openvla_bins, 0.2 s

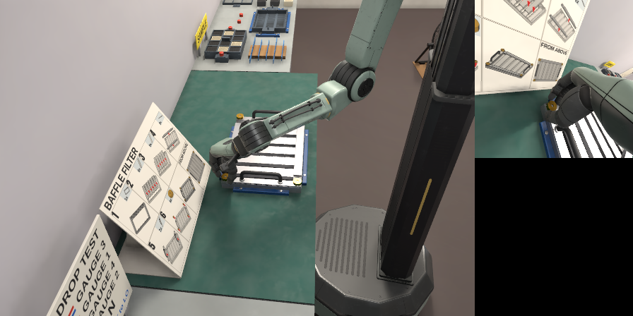R -37 54 1317, 4 72 69, -62 -52 58, 26, tips 20 34 149, 30 79 150, 8 79 150, -13 48 80. Base. Camera 976, -6 -74 -67

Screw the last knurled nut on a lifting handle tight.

128 129 127 126 128 128 38 128 132 129 128 124 128 128 124 128 128 128 128 128 128 128
